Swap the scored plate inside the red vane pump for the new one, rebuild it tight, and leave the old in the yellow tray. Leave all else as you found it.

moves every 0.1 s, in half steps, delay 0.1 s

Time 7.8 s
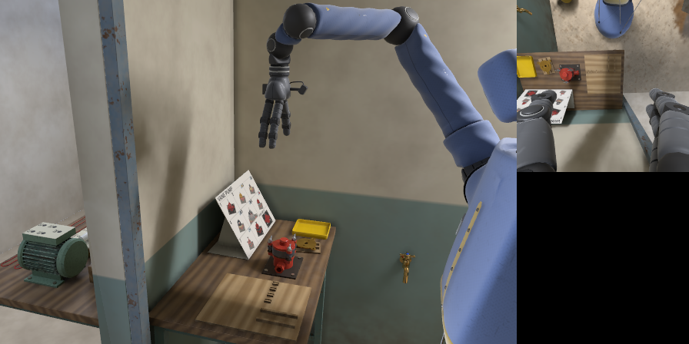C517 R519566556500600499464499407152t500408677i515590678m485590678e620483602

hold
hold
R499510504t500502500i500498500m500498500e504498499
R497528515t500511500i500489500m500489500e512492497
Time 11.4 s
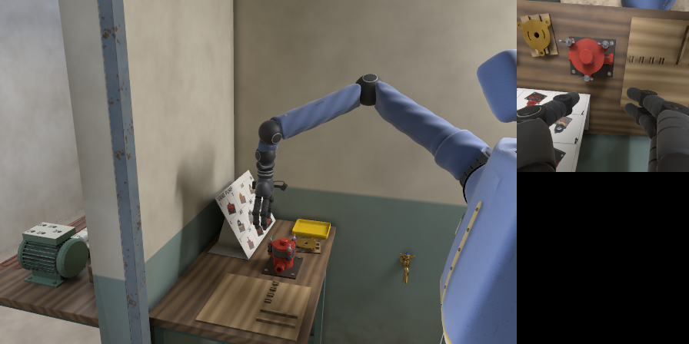C517 R513665616500600501473501404079t500448677i515550678m485550678e611539643

R545540435
R553548423e505556525
R555552421
R541552442498500500500
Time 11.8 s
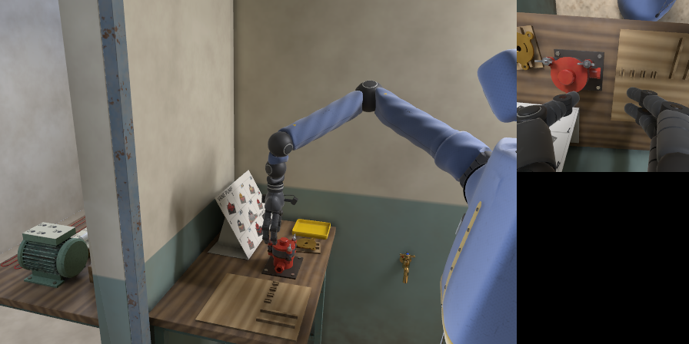C517 R524676600500600501473501404079t500448677i515550678m485550678e611548647

R523548464
R511542483
R505534493
R502516498
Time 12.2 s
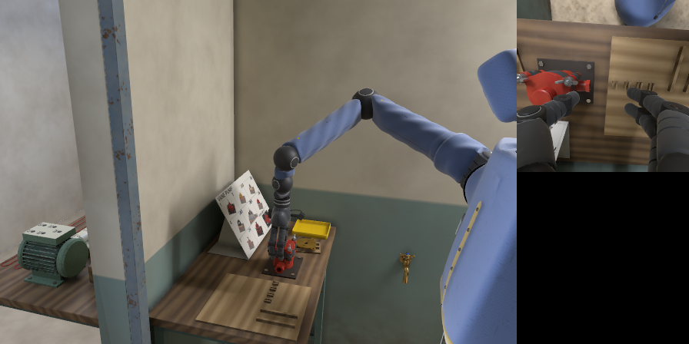C517 R527686596500600500473500404079t500448677i515550678m485550678e609554648

hold
hold
hold
R509500492
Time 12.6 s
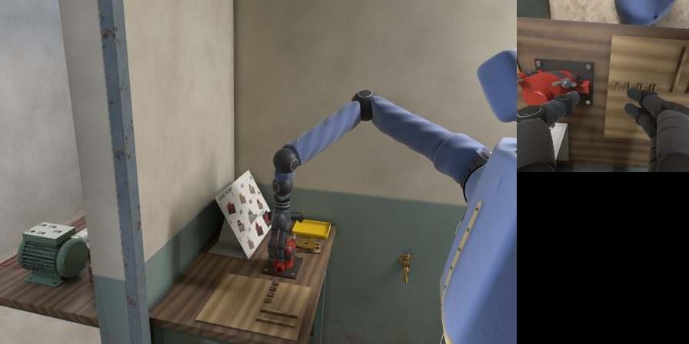C517 R527686596500600500473500404079t500448677i515550678m485550678e610554648

R514504489e502502502
R516502490
R518498490
R519496492
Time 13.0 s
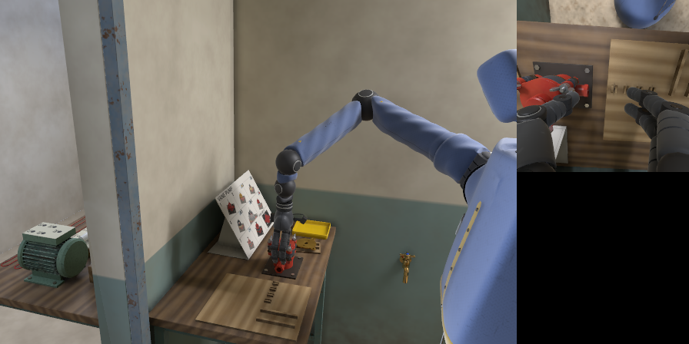C517 R529687594499600500473500404080t500447677i515550678m485550678e611554648

R523498493
R527498490t500501500
R529496490
R531498493
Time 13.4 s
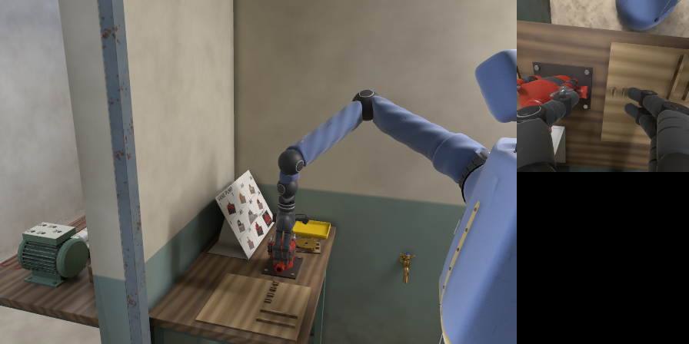C517 R532687593499600500476500403080t500447677i515550678m485550678e613554649

R526498497
R519498502t500499500
R515498505
R511498504t500498500
